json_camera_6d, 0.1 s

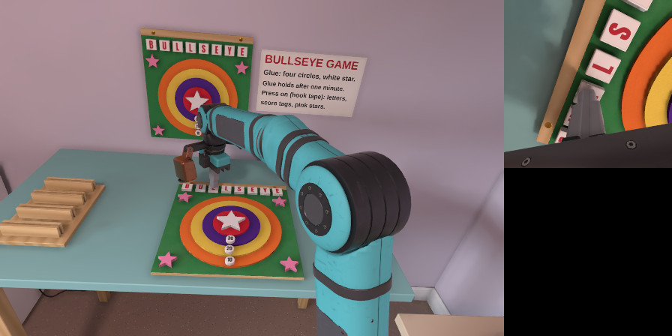R -123 50 986, -7 85 52, 60 45 -66, 0. Camera 600, 8 -85 -52
{"arm": {"position": [-0.123, 0.050, 0.986], "rotation": [0.793, -0.265, 0.548, 0.605, 0.448, -0.658], "gripper": 0.000}}

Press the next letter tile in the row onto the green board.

{"arm": {"position": [-0.125, 0.059, 0.991], "rotation": [0.793, -0.265, 0.549, 0.605, 0.450, -0.657], "gripper": 0.000}}
